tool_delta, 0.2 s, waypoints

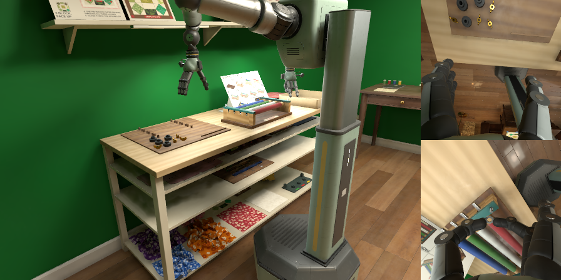R 513 350 1830, -1 100 0, 13 0 -99, 10, tips 0 -16 129, 23 88 141, 0 11 131, -23 86 142. L -85 210 1307, 0 100 0, 74 0 67, 126, tips 0 76 145, 23 -74 147, 0 -74 147, -23 -74 147. Base. Camera 503, -2 34 94, 100 5 0

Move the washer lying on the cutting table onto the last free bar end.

R499501506500500500490t500503498i500500500m500494497r500504497 L500500500500500500500 B500500500
